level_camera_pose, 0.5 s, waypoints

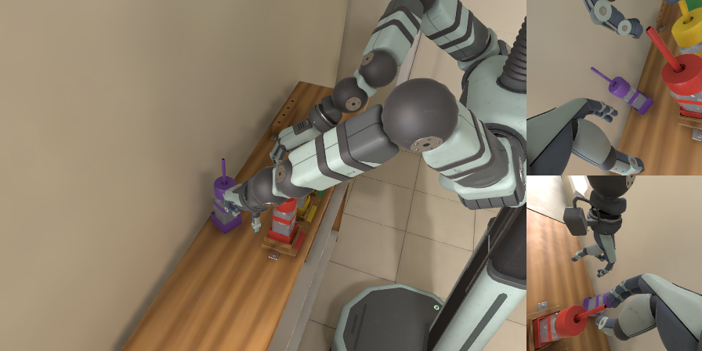R 73 627 707, -8 100 3, -99 -7 -15, 24, tips 13 21 104, 19 58 105, 5 58 105, -8 34 56. L -27 704 625, -1 100 0, 62 1 -78, 70, tips 13 2 105, 20 -81 106, 5 -81 106, -8 -34 55. Base. Camera 875, 1 68 73, 100 -2 0
R518657427492600503401493485024t500500500i500500500m500500500r500500500 L493676406499600500562501422070t500500500i500500500m500500500r500500500 B500500500

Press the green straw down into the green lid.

R537652472500600500412500452024 Lm500499500
